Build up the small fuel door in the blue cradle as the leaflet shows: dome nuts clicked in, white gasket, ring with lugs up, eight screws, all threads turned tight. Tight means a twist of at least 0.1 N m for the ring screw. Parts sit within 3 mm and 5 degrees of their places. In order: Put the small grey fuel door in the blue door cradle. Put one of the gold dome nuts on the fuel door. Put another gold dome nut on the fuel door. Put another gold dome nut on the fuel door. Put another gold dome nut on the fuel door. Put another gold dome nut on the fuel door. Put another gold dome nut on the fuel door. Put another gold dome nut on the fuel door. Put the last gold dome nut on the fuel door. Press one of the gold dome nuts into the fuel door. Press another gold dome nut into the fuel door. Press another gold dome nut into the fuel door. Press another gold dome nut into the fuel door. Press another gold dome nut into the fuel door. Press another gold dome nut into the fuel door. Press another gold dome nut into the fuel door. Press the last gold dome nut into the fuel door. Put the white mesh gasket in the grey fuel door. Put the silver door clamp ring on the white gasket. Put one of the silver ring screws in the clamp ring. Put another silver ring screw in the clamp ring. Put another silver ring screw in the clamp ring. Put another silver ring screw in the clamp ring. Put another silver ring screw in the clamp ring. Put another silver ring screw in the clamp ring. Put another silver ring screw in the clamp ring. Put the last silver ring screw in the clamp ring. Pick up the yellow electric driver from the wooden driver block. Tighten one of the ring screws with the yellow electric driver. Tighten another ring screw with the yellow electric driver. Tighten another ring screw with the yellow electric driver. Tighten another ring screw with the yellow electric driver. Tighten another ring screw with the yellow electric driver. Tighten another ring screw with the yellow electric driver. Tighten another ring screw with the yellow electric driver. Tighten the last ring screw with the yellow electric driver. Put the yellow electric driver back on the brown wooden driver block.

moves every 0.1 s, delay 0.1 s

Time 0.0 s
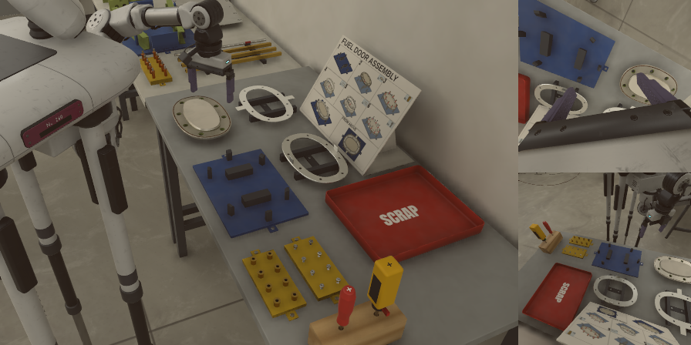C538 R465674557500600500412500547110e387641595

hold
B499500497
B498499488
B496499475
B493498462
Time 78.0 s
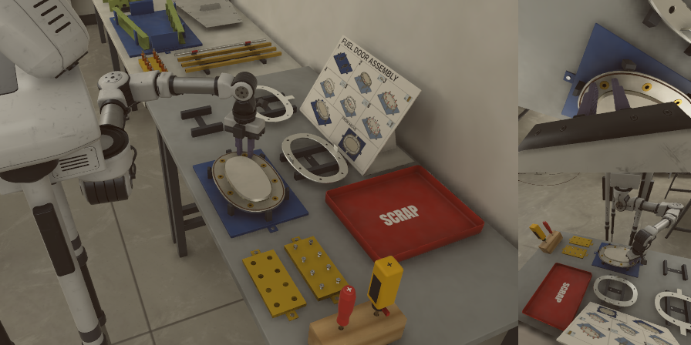C538 R487724555500600500590500457026e398672560

R500481499500501500540
R502482496499506499540
R503489493498511499540
R504496492498515498540
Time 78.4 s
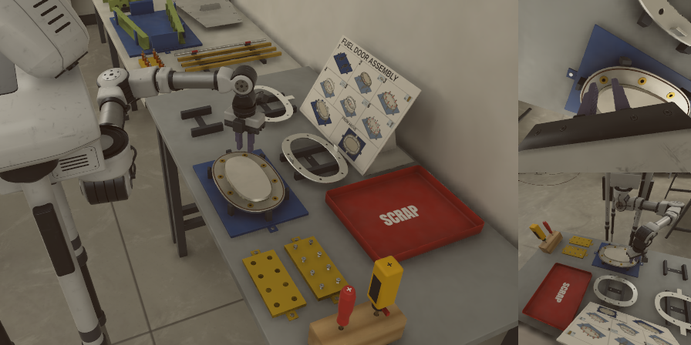C538 R488718554501600499588499452026e398669560

R506499490498518498540
R506500489498519498540
R506500488497518498540
R505500489497518498540
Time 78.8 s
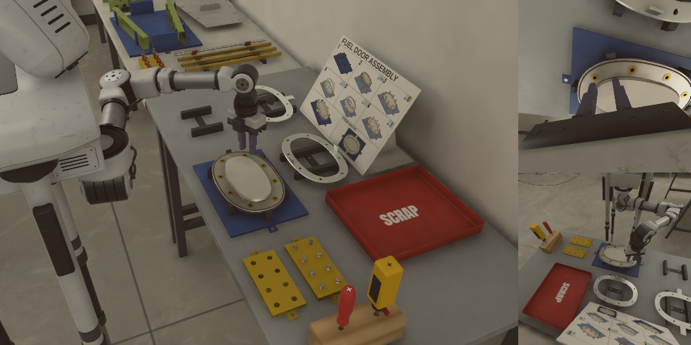C538 R490717550503600496572495431043e400672560

R505500489498519498540
R505500489498519497500
R505502490497517497500
R504506493498513498500
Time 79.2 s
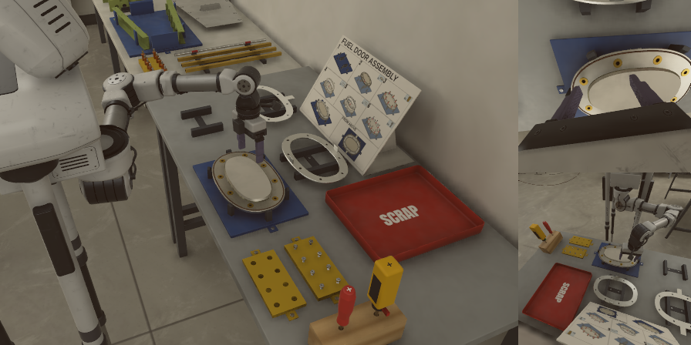C538 R492717545505599491550490414090e402675561

R503510495499508499500
R501513497
R500513499
R500512500500500500500e501510501
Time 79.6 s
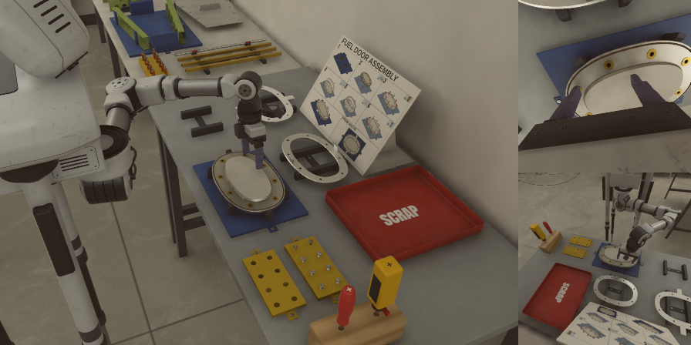C538 R493722543505599489541488410090e402678561

R500510500
R500514500
R500515500
R500515500
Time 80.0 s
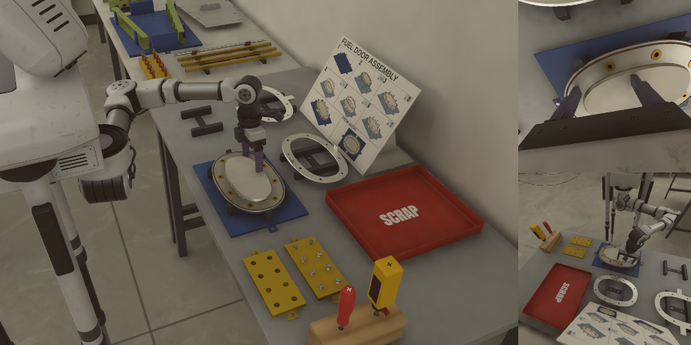C538 R493723543505599491541490409089e403678561

hold
hold
R500507500
R499498499
R492490496
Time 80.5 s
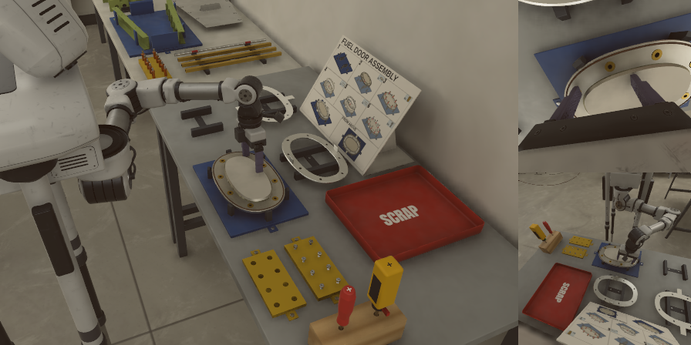C538 R493723543504599491541490409090e403678561

R481485492
R468488487
R462496483
R467504485
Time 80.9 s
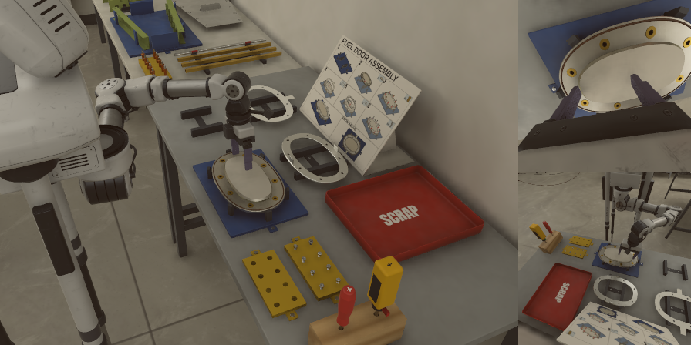C538 R481719538505599489541488410090e391677559

R477509490
R489511495
R497511498
R500511500
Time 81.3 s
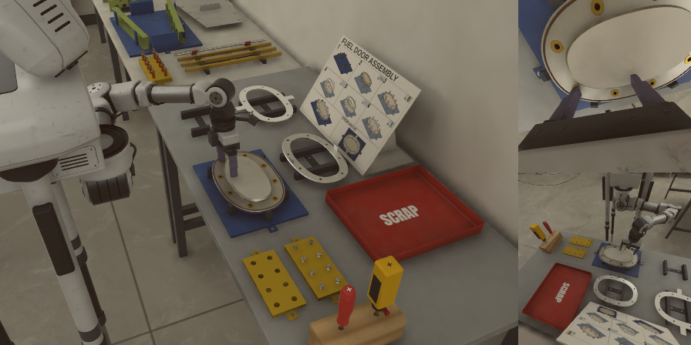C538 R475722535505599489541488410090e385680558

R500510500
R500514500
R500515500
R500515500
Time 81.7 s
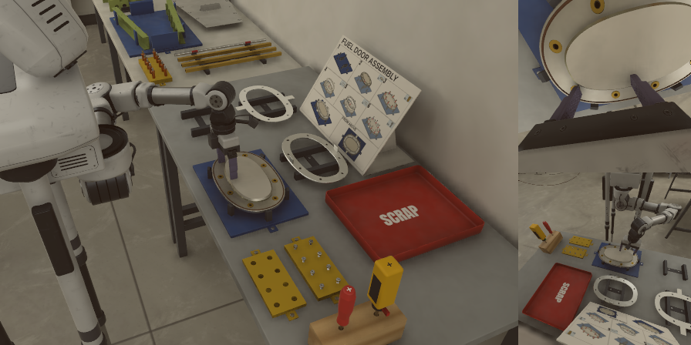C538 R475723535505600492541490409089e386679558

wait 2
R500507500
R501498499497500500500
R503490492499500500500
R507485484502500501500
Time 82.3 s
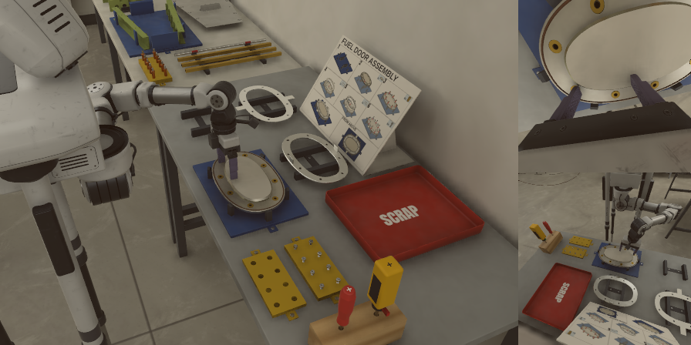C538 R476722535504599490541490410090e387678558

R513489471506500503500e530483507
R518496461509500504500e546479507
R519500457510501504500e555477504
R518501459510500504500
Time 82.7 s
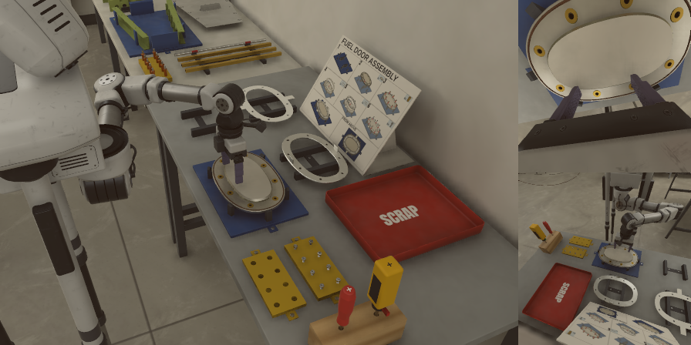C538 R481719522499600501541501409090e405669561

R513505470508500503500
R508509481505500502500
R504511491
R501510497
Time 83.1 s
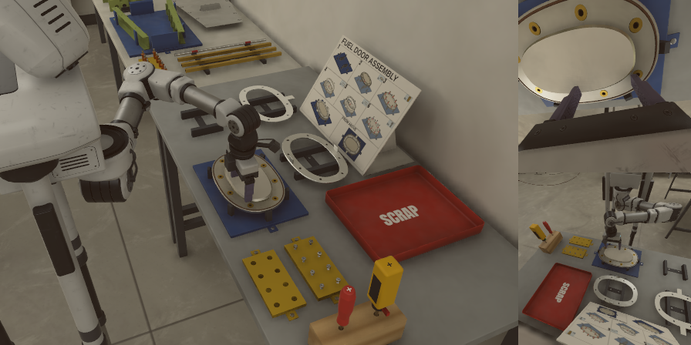C538 R486721510495599511541512410090e419664560

R500510500
R500510501
R500513501
R500515501
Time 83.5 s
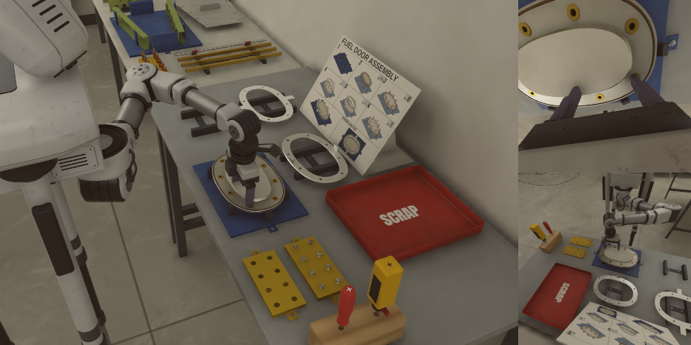C538 R487723510496600509541510409089e418666560

hold
R500515501
hold
hold
R500506501
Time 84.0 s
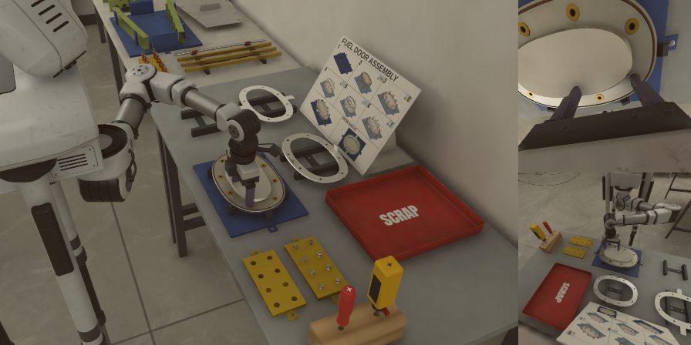C538 R487723510496600509541510409089e418666560

R501498501
R508490505
R518485509
R531489514
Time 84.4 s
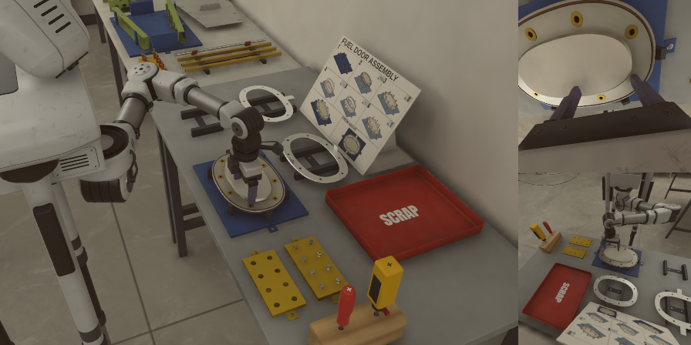C538 R490719512495599510541511409090e421663559

R539497518
R533504515
R522509510
R511511505e507508500
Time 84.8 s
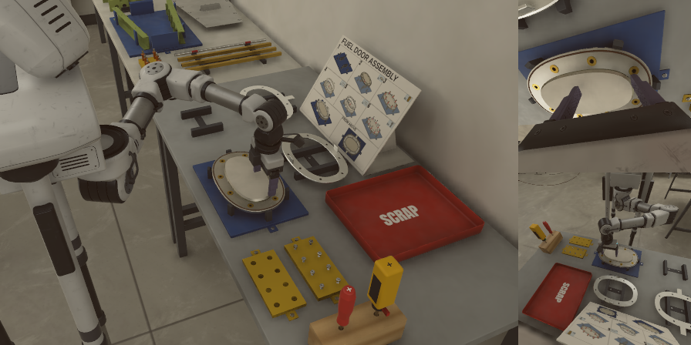C538 R504720518495599511541512410090e430664558

R503511502500500500500e502508501
R500510500e501508501
R500510500
R500513500
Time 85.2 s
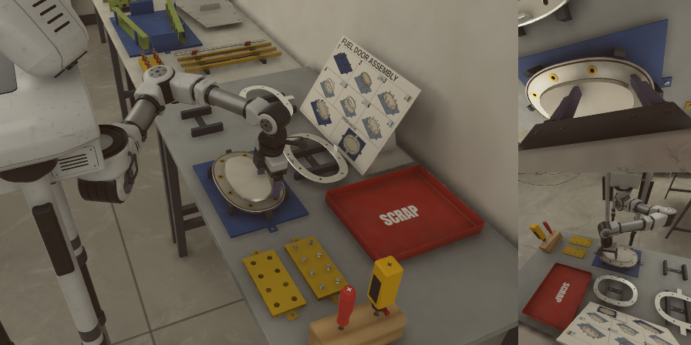C538 R505723518496599510541511409089e430667558

R500515500
hold
hold
R500505500
R499496500
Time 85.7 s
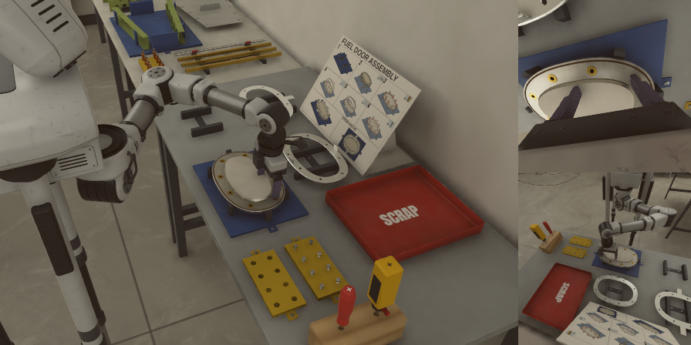C538 R505723518496600509541510409089e430667558

R499487500502502501500
R498481500501505501500
R497486501499511501500
R498495501498515501500
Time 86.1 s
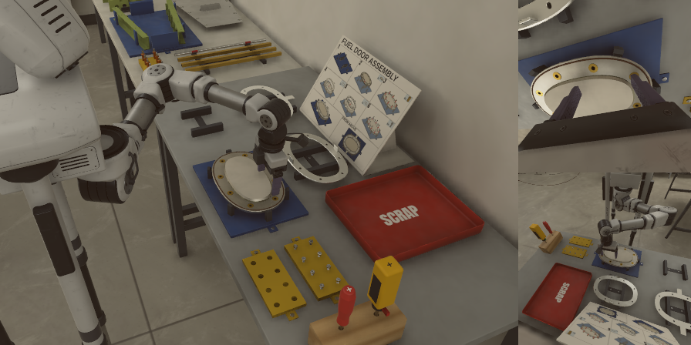C538 R504718518495599510536511407090e429664558

R498500501498517501500
R498500500497518501500
R497500500497519501500
R497500500497519501500
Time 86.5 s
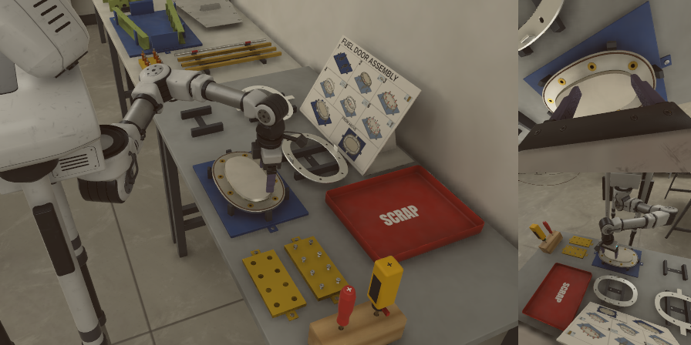C538 R503717519496600507511507401090e427666559

R497500500497518501500
R498500501497518501500e496498500
R497500501497518501500e495491499
R497500500497518501500
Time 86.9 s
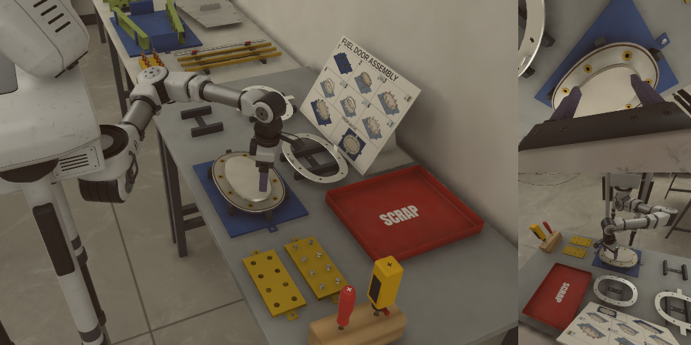C538 R502717519496600504483503402090e425665559

R497500500497518501500
R497501500497518502500
R497500501497518502500
R497500501497518501500
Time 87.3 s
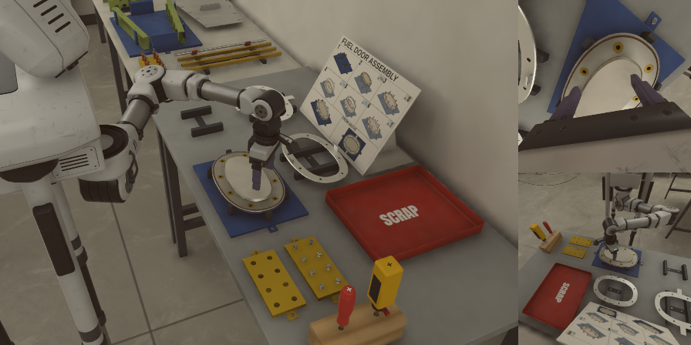C538 R501717519494600500457498410090e424667559

R497500501497518501500
R497500500498518501500
R497500500498518501500e497495500
R497501501497518501500e495487499
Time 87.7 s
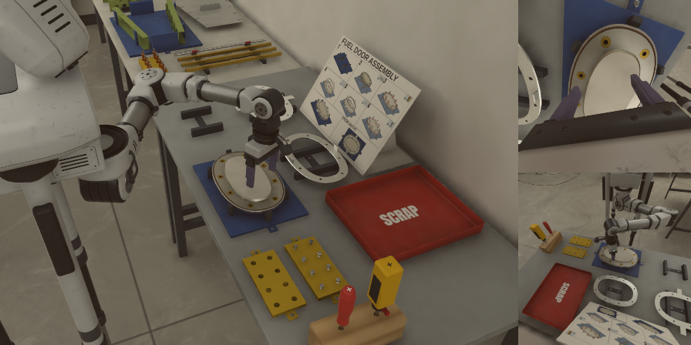C538 R499717519493600498434494425090e423668560

R497501501497518501500
R498501500497518501500
R498501500497517502500
R498501500497516501500
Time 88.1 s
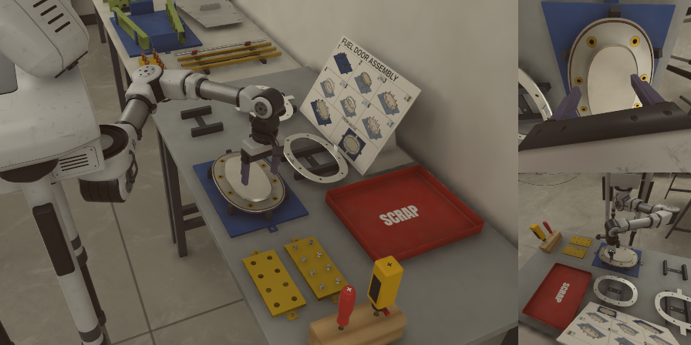C538 R498717519491599496417490445090e423667560

R497505500498512501500
R497510501499507500500
R499513501
R500514500
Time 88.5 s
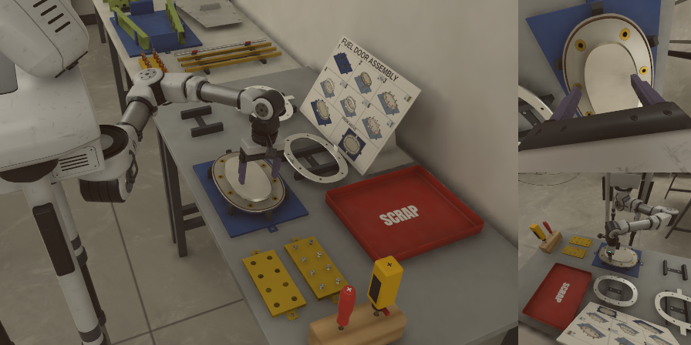C538 R497720519489599495410488459090e422670560

R500512500
R500510500
R500513500
R500515500
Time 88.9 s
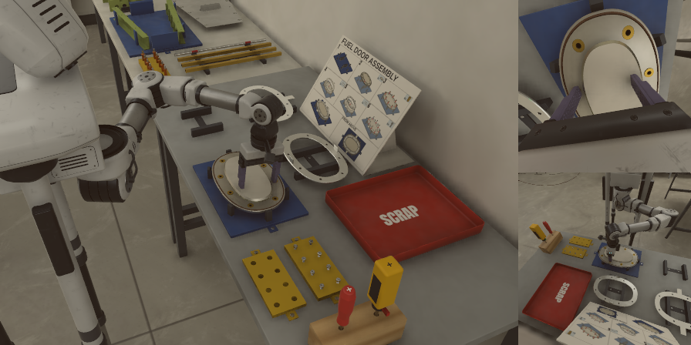C538 R497723519491599495409490459090e422671560

R500515500499500503500
hold
hold
R500506500
R499497500499500502500
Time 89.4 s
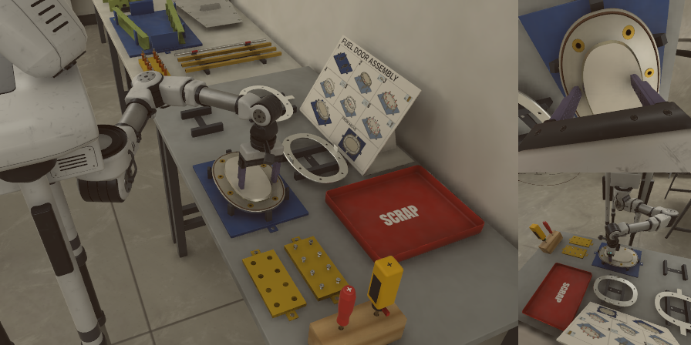C538 R497723519491600496409490459090e422671560

R496490498500500499500
R493485497502500495500
R488489495505500490500
R486497494506500487500
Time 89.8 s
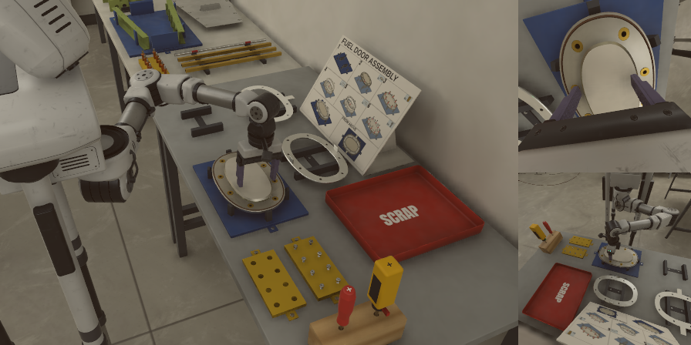C538 R495719519496600498409495459090e417669561

R488504495505500489500
R492507496503500492500
R496510498
R499511499
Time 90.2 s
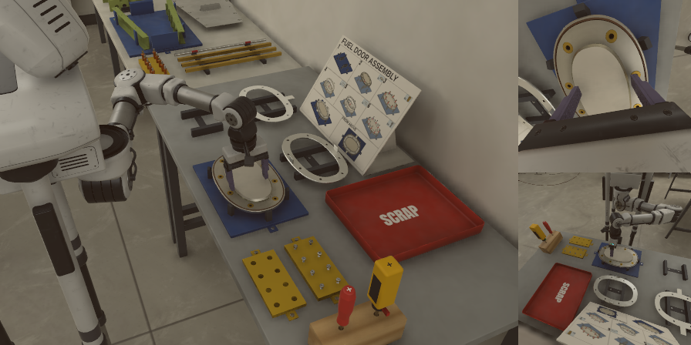C538 R491721516511599505410512459090e408671561

R500511500500500500500
R500510500
R501513500
R501515500
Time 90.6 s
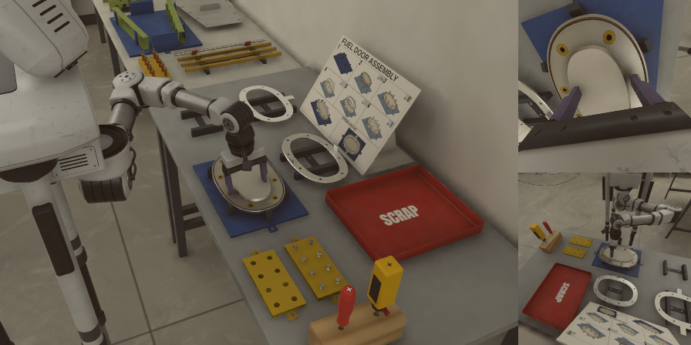C538 R490723516510599504410511459090e409672561

R501516500
hold
hold
R500506500
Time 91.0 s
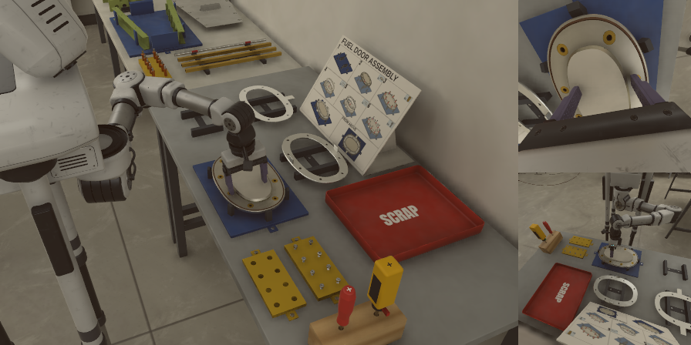C538 R491723516509600504409510459090e409672561

R500498502
R497490508
R492484518
R486487533
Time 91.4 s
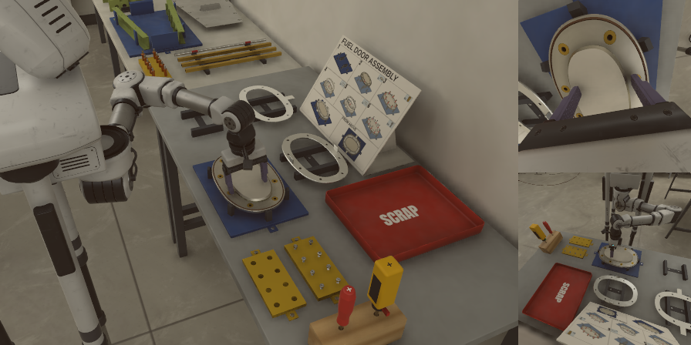C538 R490720518510599504410511459090e405670561

R483496540501500499500
R485504533
R490509522
R495511511
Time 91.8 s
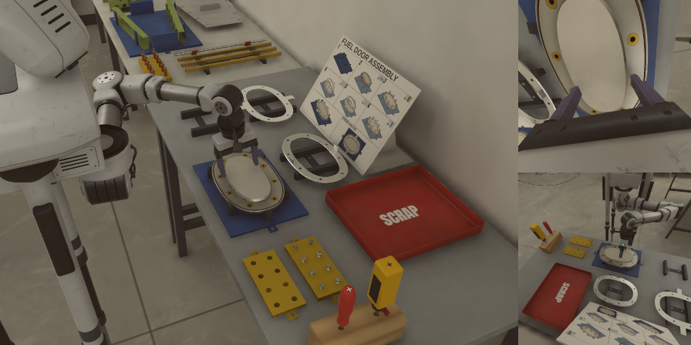C538 R483719532512599505410513459090e392673559

R498511504
R500510500
R501510499
R501513500
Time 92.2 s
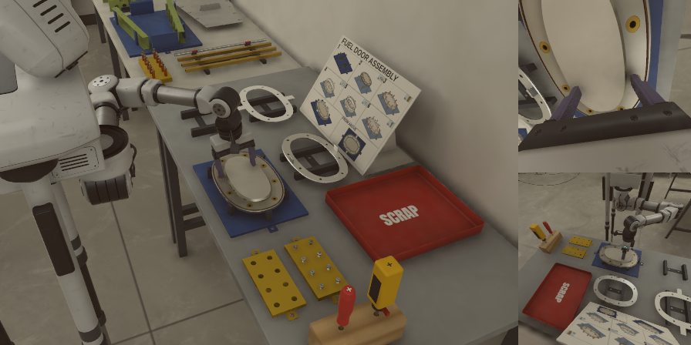C538 R482723534511599505410512459090e391674559

R501515500
hold
R501515500
hold
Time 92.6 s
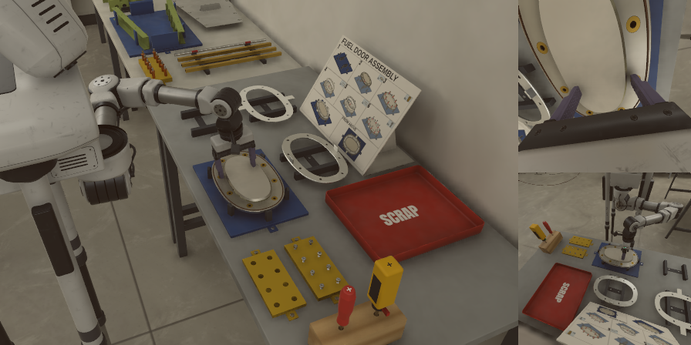C538 R482723534510599505410511459090e392674559

hold
R501506500
R501497500
R504489501500500500500
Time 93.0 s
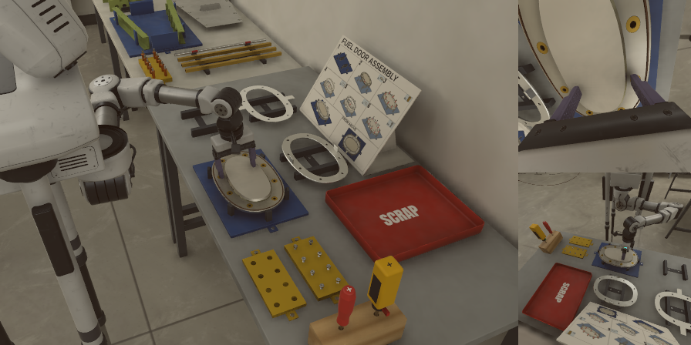C538 R482723534509599504409510459090e392674559

R507484502498500504500
R511489504496501510500
R515497506494501513500
R513504505495501511500
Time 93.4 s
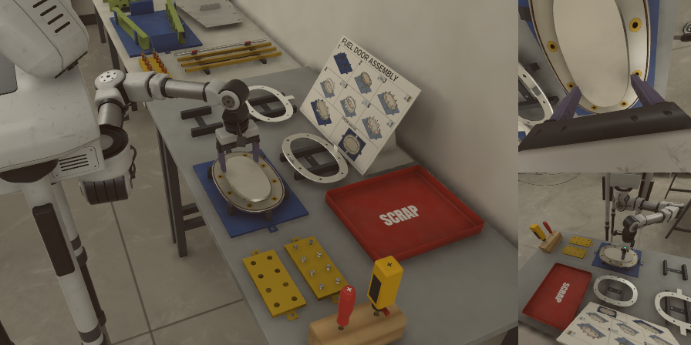C538 R486718536499600500409499459090e403669560

R509508503497501508500e520494501
R504510502e511492499
R501511501499500501500e501493499
R500511500
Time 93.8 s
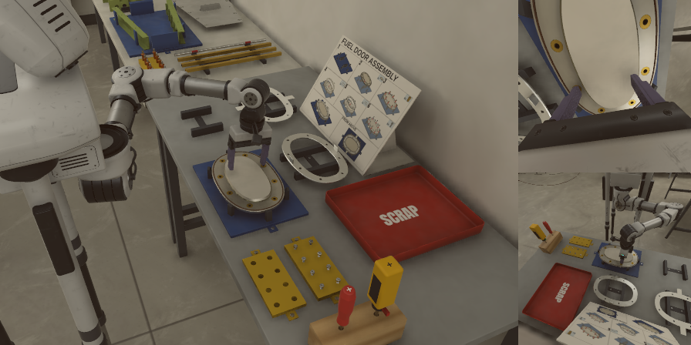C538 R489722537489599496409489460090e408667560

R500509500
R500512500
R500514500
hold
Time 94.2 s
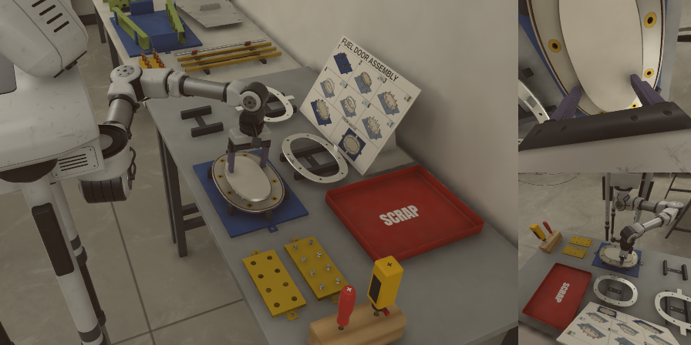C538 R489723537491600496409490460090e407667560

R500514500
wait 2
R500504500
R500493501499499502460
R499481508500496501460
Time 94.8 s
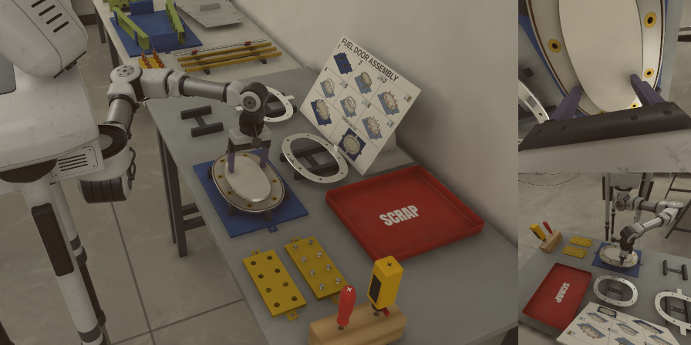C538 R489723537491599495409490460090e407666560

R498473516500492501460
R496480526501488500500
R496493535501484500460
R496499538501482499473
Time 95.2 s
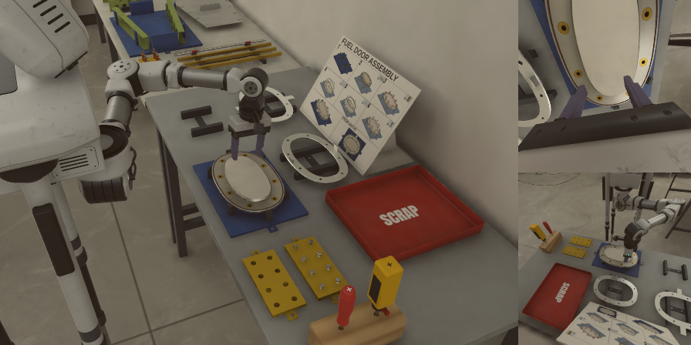C538 R488714546491599495415489448053e404662559

R496500539502481499500
R496500539502482500500
R496501539502482500500
R496501538502481499500
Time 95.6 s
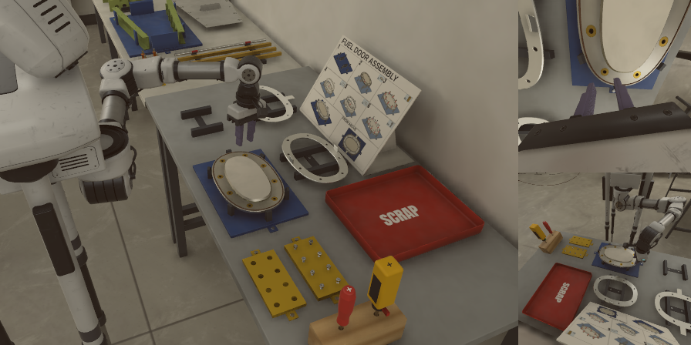C538 R486714562493600494433491427033e401662559

R496500538502481499500
R496500539501482500500
R497501539501482500500
R497500539502482499500
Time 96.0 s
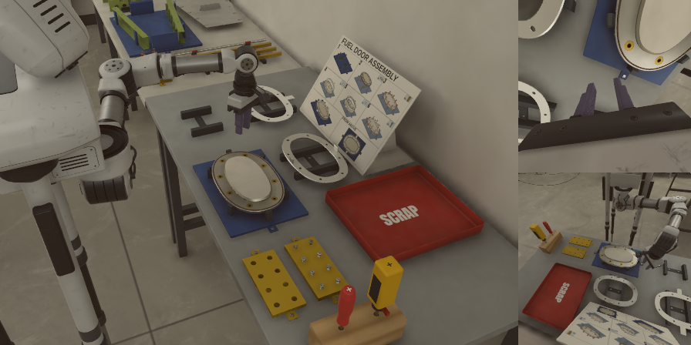C538 R484714579495600494456493411033e401662559

R496500538502482499500
R495500538502482499500
R496501539502482500500
R497500539502482500500
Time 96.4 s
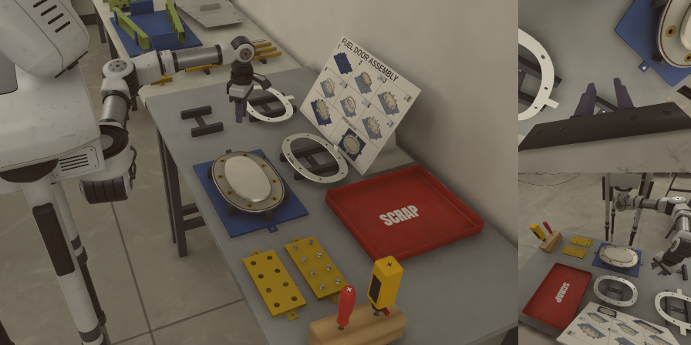C538 R482714596497600496481495402033e404662559

R497500539502482499500
R496501539502482499500
R496501538502482500500
R496501538502481500500
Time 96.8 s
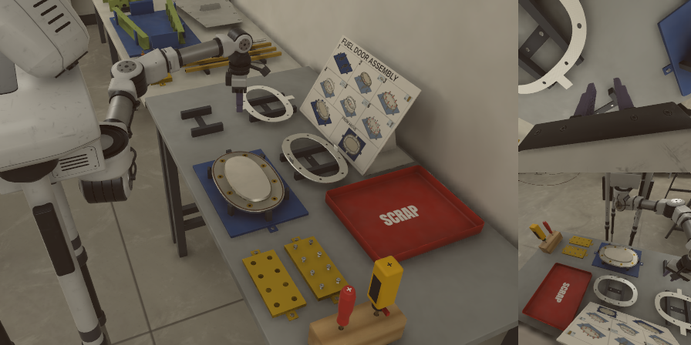C538 R480714612499600497508497400033e411663560

R496501538502481499500
R496501536502482499500
R497503531501484500500
R499508522501489500500
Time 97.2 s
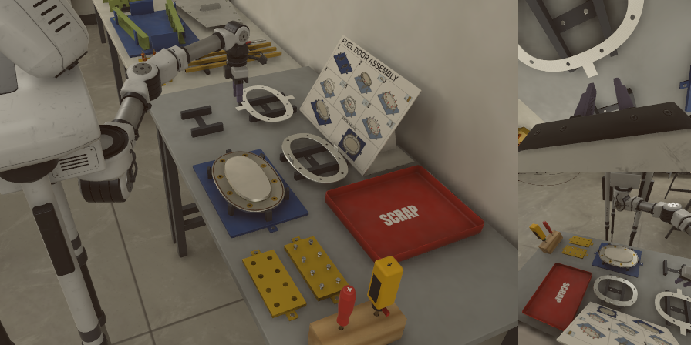C538 R478715628500600499535499406033e424665559

R500512514
R499509507501499500500
hold
hold
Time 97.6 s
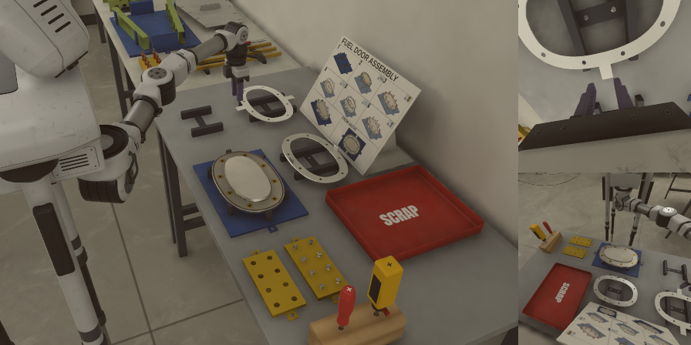C538 R478718633500600500542500409033e428667559

hold
R502506499
R502513498
R502518497
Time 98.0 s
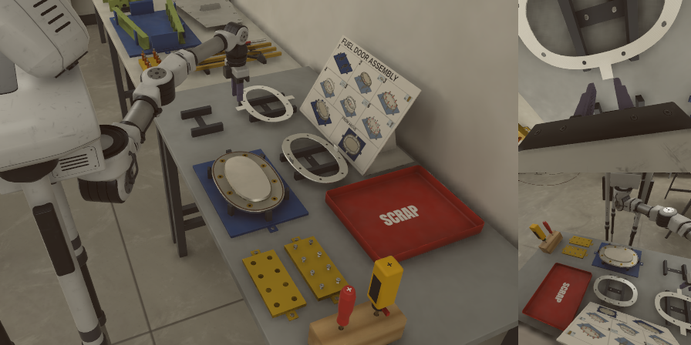C538 R478720633500600500542500409033e427669559

R502519497
R502517498
R502513499501501500500
R500508500
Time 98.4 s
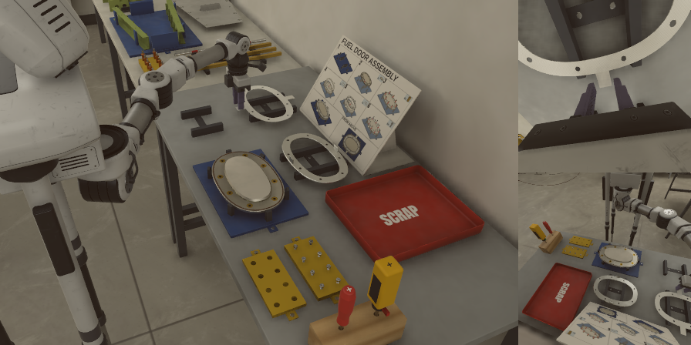C538 R479727632500600500542500409033e425672560

R500504500
R500502500
R500501500500500500487
hold
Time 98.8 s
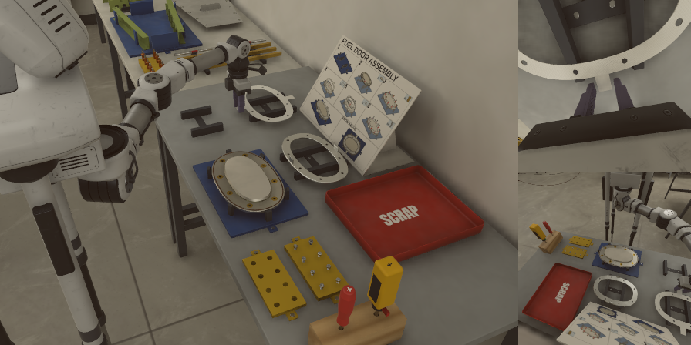C538 R479729632500600501541501409033e424672560

hold
hold
hold
R500500500500500500494
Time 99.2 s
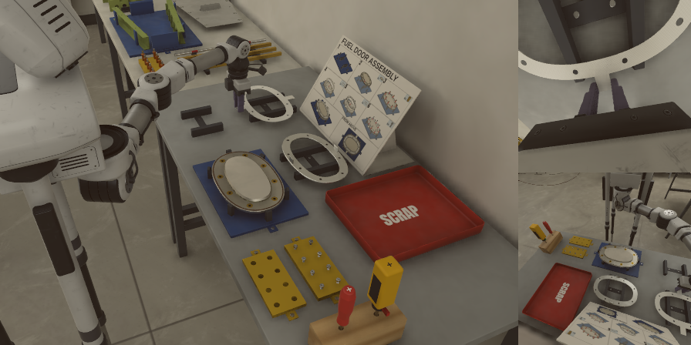C538 R479729632500600501541501409023e424672560

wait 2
R500494500
R500488500
R500479500
R500473498
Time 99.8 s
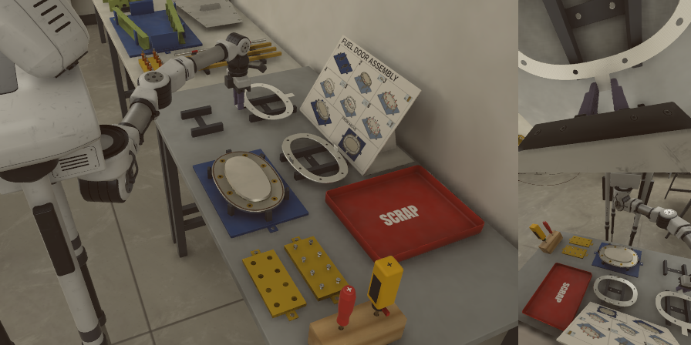C538 R479724632500600501541501409023e425670560

R499473488
R497480475
R494488462
R494495452
